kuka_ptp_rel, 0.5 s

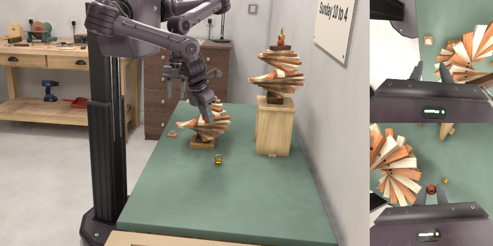R joints 99 62 -116 108 -52 2 -101, 493 -230 166, 20 28 -94, 82 -57 0, 24. L joints 101 0 -105 113 -67 0 123, 300 -91 191, 2 -11 -99, 98 20 0, 41. Torso joints 827. Base. Camera 924 -1475 627, -36 87 -34, 92 39 2

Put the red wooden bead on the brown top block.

R: PTP_REL {A1 6.10, A2 -6.26, A3 9.03, A4 11.10, A5 -10.99, A6 -2.80, A7 28.44}
R: GRIP(0.1)
L: PTP_REL {A1 -10.71, A2 -0.87, A3 -8.37, A4 0.79, A5 3.66, A6 -17.77, A7 19.23}
